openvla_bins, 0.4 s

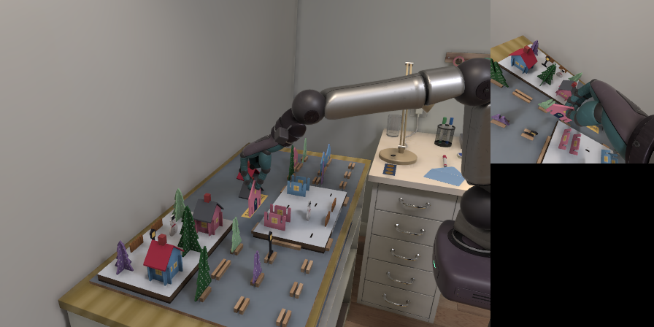R 24 51 972, -2 91 41, -92 -18 35, 0, tips 15 41 124, 24 55 125, 6 55 125, -10 41 57, -21 41 52. Base. Camera 631, 0 -92 -39

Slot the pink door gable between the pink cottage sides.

173 126 178 130 127 130 0 128 128 128 128 128 128 128 128 128 128 128 128 128 128 128 128 128 128
